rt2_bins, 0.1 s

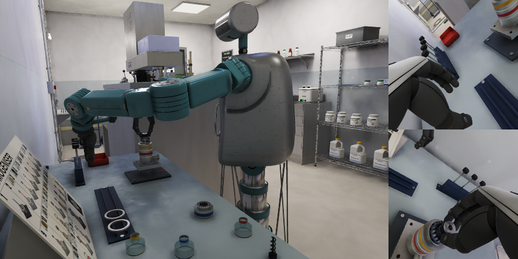R 444 156 188, -1 0 -100, 89 45 -1, 15, tips 14 32 124, 24 63 125, 5 61 125. L 498 432 153, 0 0 -100, -71 71 0, 52, tips 15 -13 125, 24 -80 126, 7 -80 126. Base. Camera -109 1109 393, 32 -93 -18, -95 -32 -3

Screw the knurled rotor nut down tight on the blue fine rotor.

0 127 128 128 128 128 110 216 127 124 129 128 130 128 128 130 128 128 128 128 128 128 128 116 128 128 128 128 128 128 128 128 128 128 128 128
